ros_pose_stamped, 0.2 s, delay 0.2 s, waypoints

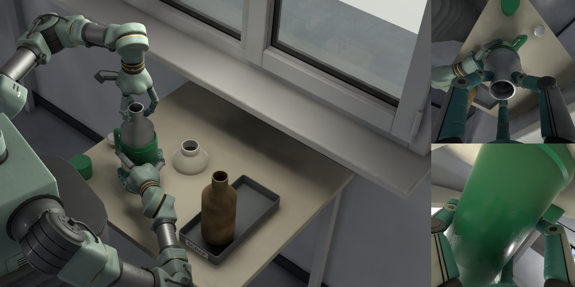R 445 175 96, 22 96 -18, -97 23 -1, 102, tips 0 -83 143, 30 37 148, -31 34 146. L 466 169 272, 0 0 -100, 10 99 0, 35, tips 0 24 146, 23 -13 146, -23 -13 146. Base. Camera -228 -1083 1509, 44 57 -69, 80 -59 3
right_pose: {position: {x: 0.4450, y: 0.1753, z: 0.0956}, orientation: {x: -0.479, y: 0.599, z: 0.397, w: 0.504}}
right_gripper: {position: 0.1021}
right_thumb: {thumb_x: 0.0000, thumb_y: -0.0834, thumb_z: 0.1428}
right_index: {index_x: 0.0303, index_y: 0.0367, index_z: 0.1478}
right_middle: {middle_x: -0.0312, middle_y: 0.0341, middle_z: 0.1465}
left_pose: {position: {x: 0.4657, y: 0.1688, z: 0.2722}, orientation: {x: -0.052, y: -0.999, z: -0.001, w: 0.002}}
left_gripper: {position: 0.0351}
left_thumb: {thumb_x: 0.0000, thumb_y: 0.0242, thumb_z: 0.1456}
left_index: {index_x: 0.0227, index_y: -0.0133, index_z: 0.1458}
left_middle: {middle_x: -0.0228, middle_y: -0.0127, middle_z: 0.1462}
base: {forward: 0.0000, left: 0.0000, turn_left: 0.000}

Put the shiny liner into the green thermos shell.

right_pose: {position: {x: 0.4436, y: 0.1750, z: 0.0921}, orientation: {x: -0.478, y: 0.599, z: 0.401, w: 0.502}}
right_gripper: {position: 0.0868}
right_thumb: {thumb_x: -0.0030, thumb_y: -0.0291, thumb_z: 0.1468}
right_index: {index_x: 0.0291, index_y: -0.0085, index_z: 0.1417}
right_middle: {middle_x: -0.0103, middle_y: -0.0119, middle_z: 0.1315}
left_pose: {position: {x: 0.4654, y: 0.1691, z: 0.2290}, orientation: {x: -0.052, y: -0.999, z: -0.001, w: 0.003}}
left_gripper: {position: 0.0210}
left_thumb: {thumb_x: 0.0000, thumb_y: 0.0052, thumb_z: 0.1370}
left_index: {index_x: -0.0040, index_y: -0.0008, index_z: 0.1318}
left_middle: {middle_x: 0.0037, middle_y: 0.0019, middle_z: 0.1317}
base: {forward: -0.0002, left: -0.0001, turn_left: 0.000}
